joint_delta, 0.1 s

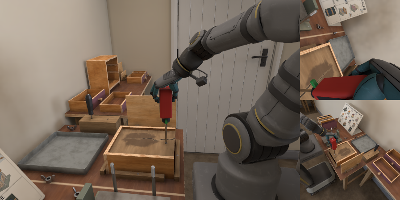R joints 69 -35 8 142 44 47 -98, 267 -207 251, 4 -38 -93, 100 10 0, 36, tips 11 12 104, 17 60 105, 3 61 105. Torso joints 529. Base. Camera 220 380 479, 15 -92 -36, -99 -15 -4

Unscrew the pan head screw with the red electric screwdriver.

R499506499503501496495485t503524495i500485497m501492498 B500500500
